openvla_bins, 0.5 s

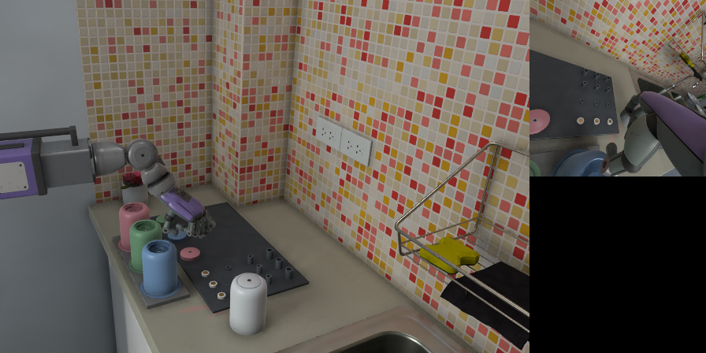R -181 144 1146, -11 91 39, 99 14 -5, 27, tips 16 16 108, 16 79 108, 6 36 87, -9 31 78, -18 32 70. Base. Camera 746, 5 -92 -40

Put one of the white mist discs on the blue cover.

166 158 145 132 82 117 38 128 131 127 129 123 128 128 128 128 128 128 128 128 128 128 128 128 128
